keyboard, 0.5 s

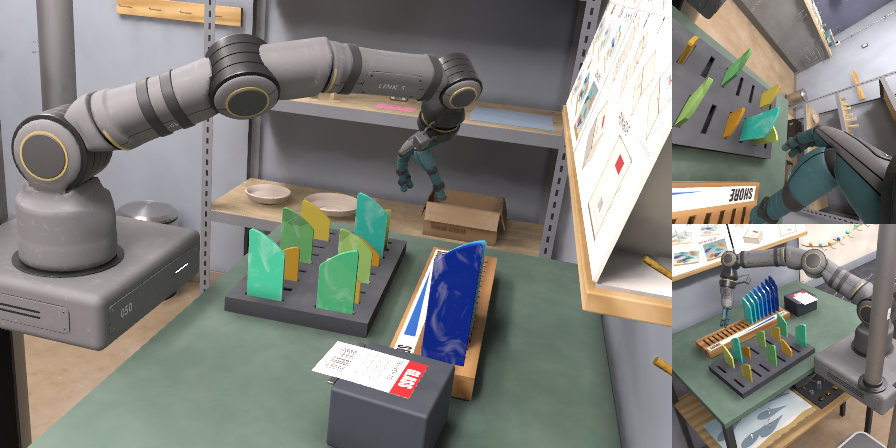R 171 331 1132, 31 95 9, -58 11 81, 74, tips 12 -4 105, 18 83 106, 3 83 105. Base. Camera 498, 3 34 94, 100 -8 0

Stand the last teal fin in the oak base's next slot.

> a42 r2 w19 i1 q25 l1
